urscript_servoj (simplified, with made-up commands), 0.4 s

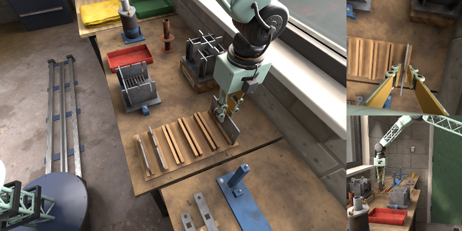R joints 8 62 72 0 46 -98, 984 -141 899, 0 0 -100, 100 0 0, 24. Torso joints 244. Camera 679 -438 1429, 19 55 -81, 93 -37 -3
servoj([0.1464, 1.0895, 1.2545, -0.0022, 0.7987, -1.7114])
rq_move(220)
set_torso([0.244])

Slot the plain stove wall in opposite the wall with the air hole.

servoj([0.1464, 1.0904, 1.2542, -0.0023, 0.7982, -1.7113])
rq_move(255)
